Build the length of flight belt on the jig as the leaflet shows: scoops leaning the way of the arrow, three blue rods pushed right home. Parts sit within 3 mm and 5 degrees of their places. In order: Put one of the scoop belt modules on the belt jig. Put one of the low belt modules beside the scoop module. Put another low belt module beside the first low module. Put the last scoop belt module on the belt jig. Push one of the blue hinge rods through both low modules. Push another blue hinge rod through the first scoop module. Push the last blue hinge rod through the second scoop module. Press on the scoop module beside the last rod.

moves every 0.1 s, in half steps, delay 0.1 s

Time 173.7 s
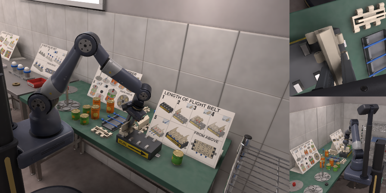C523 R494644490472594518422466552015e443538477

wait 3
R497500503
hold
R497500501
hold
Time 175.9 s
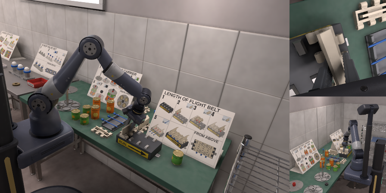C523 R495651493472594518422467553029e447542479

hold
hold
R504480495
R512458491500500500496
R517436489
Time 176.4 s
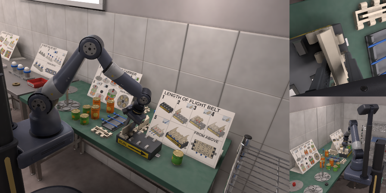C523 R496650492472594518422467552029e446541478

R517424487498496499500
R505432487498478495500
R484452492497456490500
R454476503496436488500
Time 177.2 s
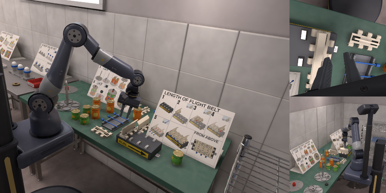C523 R485633492480598500402480500025e427529482

R420516526506418483500
R422524527510416484500
R423534530511422487500
R440538525510442491500
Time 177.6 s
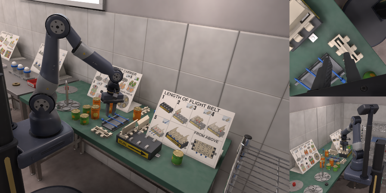C523 R464638500496600497424495436025e405522482

R460540517506464496500
R482538508503482499500
R495534502
R500522500
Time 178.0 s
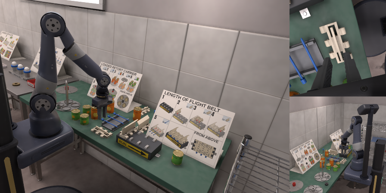C523 R456646503500600500441500419025e405523482

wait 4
R500500500
hold
R503500499
hold
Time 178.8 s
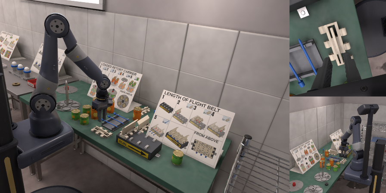C523 R456649503500600500441500419025e408523484

R500500500
hold
R500502500
R500512500
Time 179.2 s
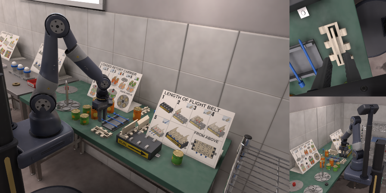C523 R456649503500600500441500419025e408523484

R500528500
R500546500
R500558500
R500556500
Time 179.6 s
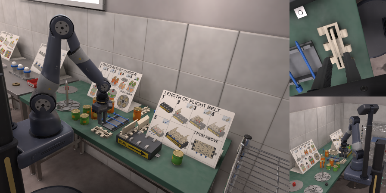C523 R456655503500600500441500419025e414525486

R498546499
R498534499
R500522500
R500512500
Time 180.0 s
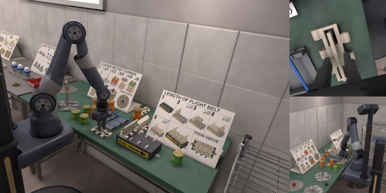C523 R456665503500600500441500419025e425529490

hold
hold
R501498498502498501476
hold
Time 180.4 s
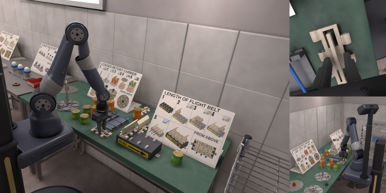C523 R456667503500600500441500419025e426530491

R500498500500500500500
hold
R500500500
hold
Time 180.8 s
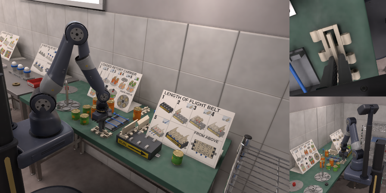C523 R456667503500600500442500419006e426530490

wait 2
R500480500
R501456498
R503426499500494500500
R507404498500480500500
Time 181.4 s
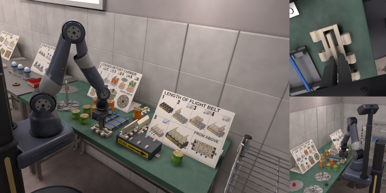C523 R457662503500600500442500419005e422528489

R516404497500454500500
R527416497500428500500
R530436500497416501500
R535448504497412501500
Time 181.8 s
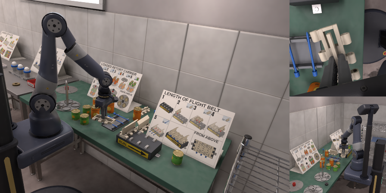C523 R460642503500600501471501404005e405522482

R555456490500418500500
R579460471500426500500
R597466456499432502500
R608470450498434499500
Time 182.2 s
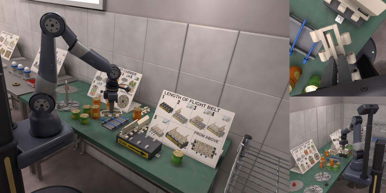C523 R472632500500600501532501405005e407523481

R611478446498438499500
R609488446498442499500
R601510451500452500500
R589532460501462498500
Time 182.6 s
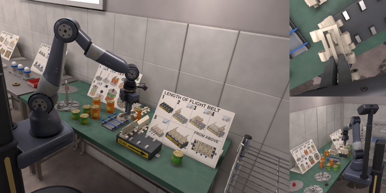C523 R496627489499600500571501430005e423527480

R558558476499478497500
R527576489499490497500
R507568498
R500546500
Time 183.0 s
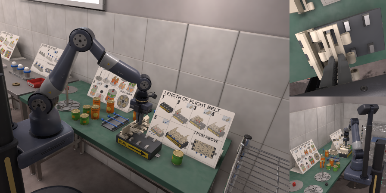C523 R510641483500600500584500445005e440536479

R497522501
hold
hold
hold
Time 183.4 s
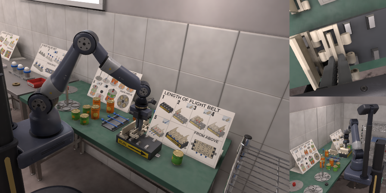C523 R510645483500600500583500445005e441537479

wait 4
R489508507
R481516510
R483522511500502500500
R488524509
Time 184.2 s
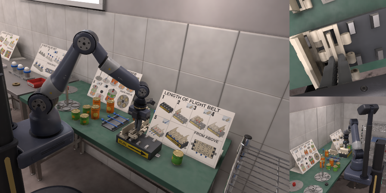C523 R508647484500600500583500445005e440537479

R494522504
R496518501
R498516499
R498514499
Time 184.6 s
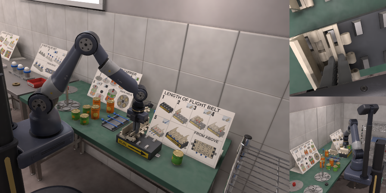C523 R506652485500600500583500444005e442538480

R497508501
R497504501
R497500501
hold
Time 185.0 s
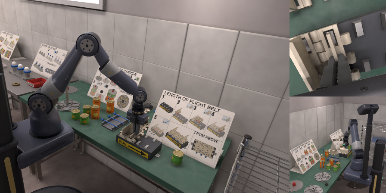C523 R506654485500600500583500444005e443539480

R497500501499500502512
hold
hold
hold
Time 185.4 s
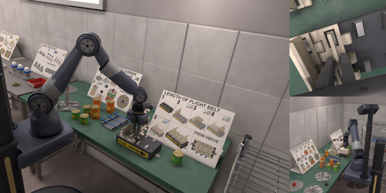C523 R506654485500600500583500444017e444539480

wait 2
R498480499
R500460500500500500507
R501440503500496500500
R505428508500488500500
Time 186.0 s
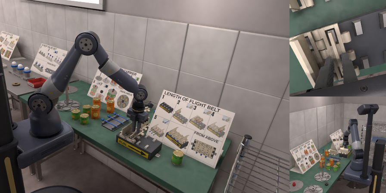C523 R506650485500600500583500444019e441537480

R524432528500462500500
R543442552500436500500
R551460578500424500500
R546474595500424500500
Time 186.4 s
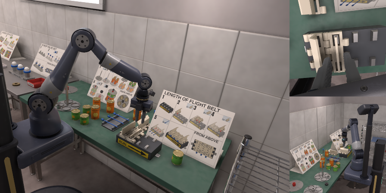C523 R511636492500600500595500469024e438535482

R531490609500442500500
R514502615500468500500
R500508619500494500500
R490512617500514500500
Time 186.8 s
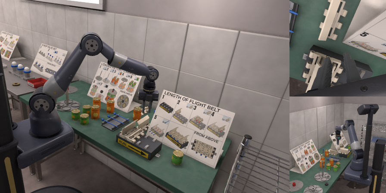C523 R518633515500600499599500511024e444541492

R488510617503532499500
R490508617503546499500
R498504616501556498500
R506504619501564498500
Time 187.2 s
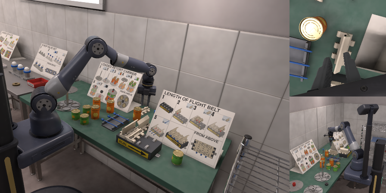C523 R516635540500600499600500490024e446546504

R507508615503558499500
R507516615503546499500
R506522608502534501500
R504528595502524501500
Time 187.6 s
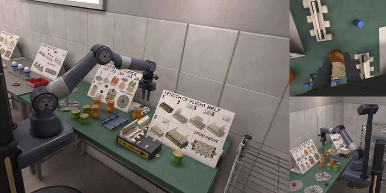C523 R517637566500600499587500451024e450559519

R502530566503514499500
R498532540501508498500
R500532517
R501532504
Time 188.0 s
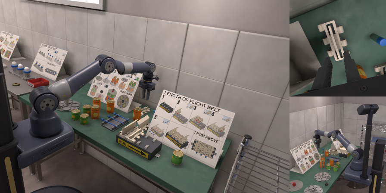C523 R518644582500600499580500440024e453574528

R499518497
hold
R499498497
hold
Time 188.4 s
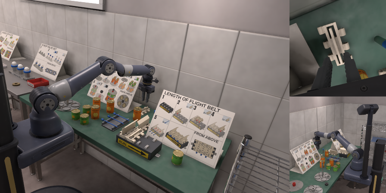C523 R518649583500600500580500440024e454575529

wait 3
R499498497
hold
hold
R498512499
R498528499
R497546501502498501500
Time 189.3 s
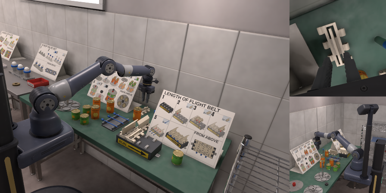C523 R518651583500600500580500440024e454576529

R497556503
R497554501
R498544499
R498530499
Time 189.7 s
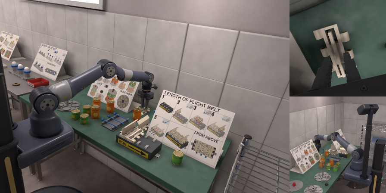C523 R517662583500600500580500440024e455580530

R498522499
R498512499
hold
hold
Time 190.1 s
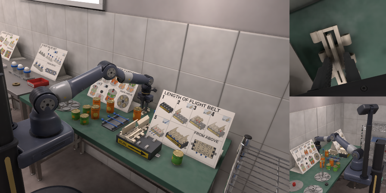C523 R517667584500600500580500440024e456582531

R499498497500500500476
hold
hold
hold
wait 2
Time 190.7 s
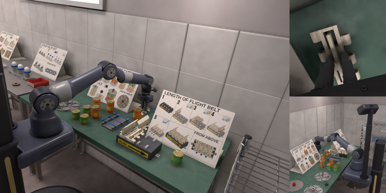C523 R517667583500600500580500440012e456582531

hold
hold
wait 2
R498480499
R498458499
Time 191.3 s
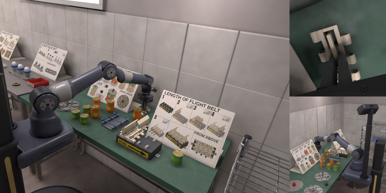C523 R517667583500600500580501440005e456582531

R499428496
R502410488
R505400468
R505406444
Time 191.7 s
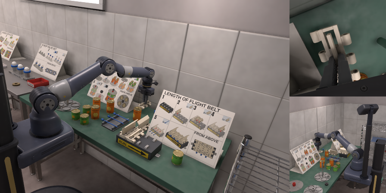C523 R518650582500600501580500440005e454576529

R505424417
R503444397500498500500
R496456386
R488464385
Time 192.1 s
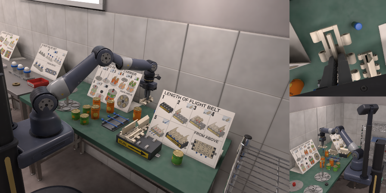C523 R519635563500600501581501441005e451559518

R484466386497498501500
R479466386
R478470386
R480472384
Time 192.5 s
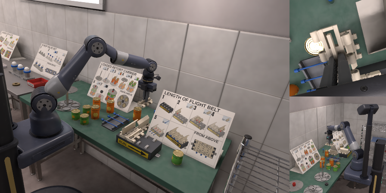C523 R516628538500600501581500442005e444545504

R485478382500498500500
R490486381
R496498382498498499500
R503510380
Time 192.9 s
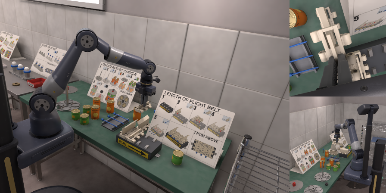C523 R513625512500600501582500443005e438536491

R508522384497498501500
R511532387
R509540403
R509544422
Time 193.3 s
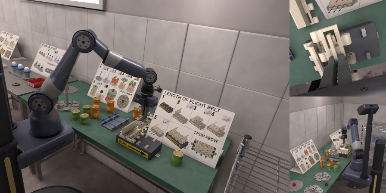C523 R516631487500600500583500444005e439536481

R504548453500498500500
R502548477
R500542494
R500536500
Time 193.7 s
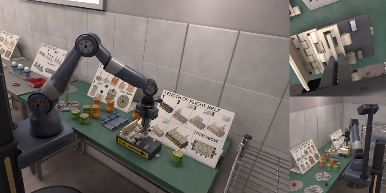C523 R517641478500600500583501444005e444539477

R499520502
hold
hold
R498498499
hold
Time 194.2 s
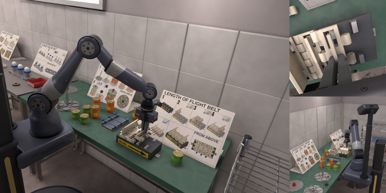C523 R517645478500600500583500444005e446541477

R497498501
hold
hold
R498500499
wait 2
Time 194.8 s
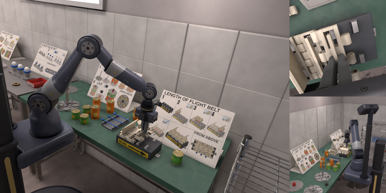C523 R517645478500600500583500444005e446540477

R499514502
R499528502
R499532502
R498526499
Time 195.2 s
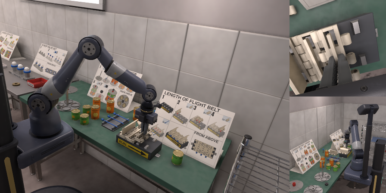C523 R517648479500600500583500444005e447542477

R498522499499500497500
R498516499
R498510499500500500500
hold
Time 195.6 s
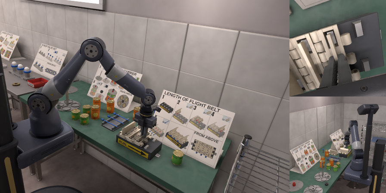C523 R517654479501600500583499444005e449543477

hold
hold
R497498501500500500512
hold
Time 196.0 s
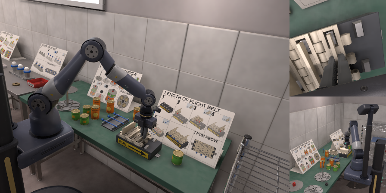C523 R517654478500600500583500444005e450544477

hold
hold
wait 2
R500482500
R500464500500500500515
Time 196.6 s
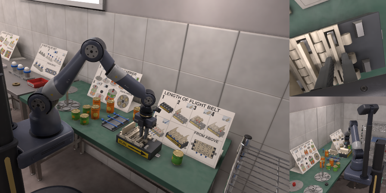C523 R517654479500600500583500444017e450544477

R498450499
R499448504498500499500
R503454520496500494500
R508462543493500489500
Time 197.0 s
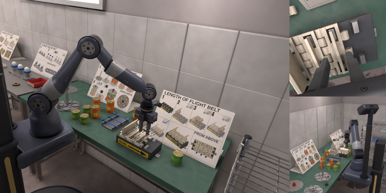C523 R517645479500600500583499444032e445540477

R513468571489500483500
R518474592485500477500
R510482601485500477500
R498486606486500480500
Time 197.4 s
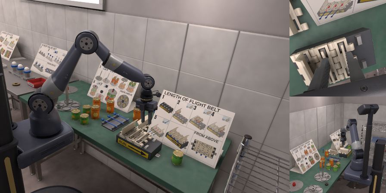C523 R520638493512599491582485445032e440537485

R479490605
R464494606499500496500
R465508596498500493500
R473522586495498490500
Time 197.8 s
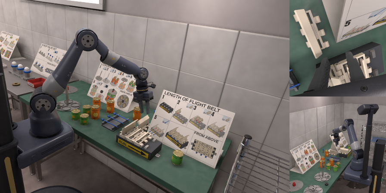C523 R516636516522596485580474446032e436536496

R485532558495498492500
R495534530498500495500
R503536510499500497500
R507530498
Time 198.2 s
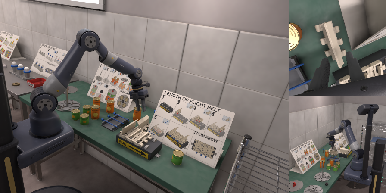C523 R512642530527594481578467447032e436539504

R504518495
hold
hold
hold
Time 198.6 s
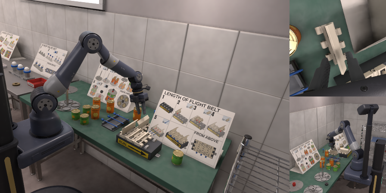C523 R513646530528594481578466448032e438541505

hold
R505512498
R510526497
R513544492
R515554488
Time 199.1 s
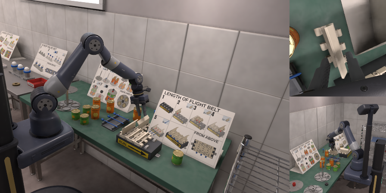C523 R515652529528594481578466448032e442544506

R515552488
R512542490
R509530493
R506522496
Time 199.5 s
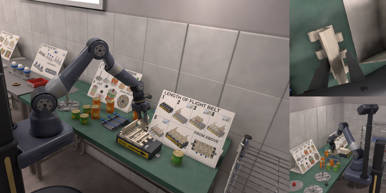C523 R518661527528594481578467448032e446548507

R503510497
hold
hold
R498498499500502500468
hold
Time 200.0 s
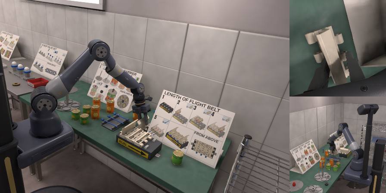C523 R519663527528594481578466448032e448550508

hold
hold
hold
hold
